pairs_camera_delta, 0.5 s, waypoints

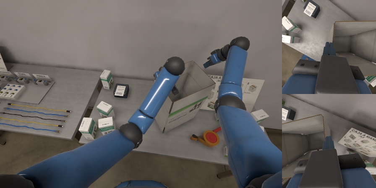R 408 -179 822, -21 20 96, 90 -33 27, 0. L 103 -68 730, -13 17 98, 97 -19 16, 1. Base. Head 0 52. Camera 975, 0 -62 -78

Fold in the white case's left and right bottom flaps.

R: position x=-3 y=+5 z=+41 rotation rx=-0.5 ry=-0.2 rz=-1.3 grip=+1 | L: position x=-9 y=+11 z=+36 rotation rx=-7.2 ry=+7.3 rz=+6.6 grip=-1 | base forward=+0 left=+0 turn_left=+0.0
